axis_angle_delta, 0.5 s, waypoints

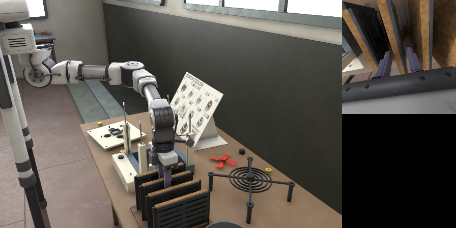R 538 -514 143, 0 0 -100, 0 -100 0, 34. Base. Camera 231 -1260 725, 38 84 -40, 91 -42 -2

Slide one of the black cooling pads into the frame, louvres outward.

position: 0.0 0.0 -0.6; gripper: 0.8
base: -0.1 0.0 0.0
